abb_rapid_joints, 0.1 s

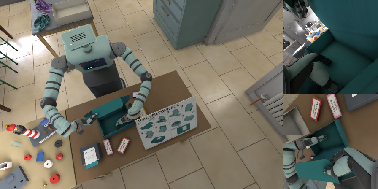R joints 87 43 -43 66 164 -117 148, 562 -42 988, -48 88 1, -2 0 -100, 0, tips 15 29 105, 18 40 105, 3 38 104. L joints 78 44 -54 72 127 -81 -20, 597 92 794, -14 -3 -99, -17 99 -1, 74, tips 13 5 104, 18 -83 106, 4 -80 103. Torso joints 136. Base. Camera 957 178 1878, -44 10 -89, 29 95 -4
T_ROB_R: MoveAbsJ [87.2,43.0,-43.2,66.2,163.8,-116.8,148.0], vmax, fine, tool0;
T_ROB_R: g_MoveTo 0.0;
T_ROB_R: Set_thumb [14.9,29.2,104.7];
T_ROB_R: Set_index [17.8,40.1,104.7];
T_ROB_R: Set_middle [2.8,37.9,103.7];
T_ROB_L: MoveAbsJ [78.4,44.2,-54.1,71.7,126.7,-81.0,-19.9], vmax, fine, tool0;
T_ROB_L: g_MoveTo 74.0;
T_ROB_L: Set_thumb [12.9,5.1,104.4];
T_ROB_L: Set_index [17.9,-82.7,105.8];
T_ROB_L: Set_middle [4.4,-80.4,102.5];
Set_torso [135.7];
Set_base [0.0,0.0,0.0];

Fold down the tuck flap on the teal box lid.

T_ROB_R: MoveAbsJ [86.1,43.8,-40.4,69.6,157.6,-113.0,143.7], vmax, fine, tool0;
T_ROB_R: Set_thumb [15.4,28.6,104.7];
T_ROB_R: Set_middle [2.9,37.9,103.7];
T_ROB_L: MoveAbsJ [78.2,43.4,-55.0,70.3,126.4,-81.6,-20.1], vmax, fine, tool0;
T_ROB_L: g_MoveTo 72.6;
T_ROB_L: Set_thumb [12.7,3.2,104.8];
T_ROB_L: Set_middle [3.5,-81.6,105.0];
Set_torso [134.5];
Set_base [0.1,0.0,0.0];
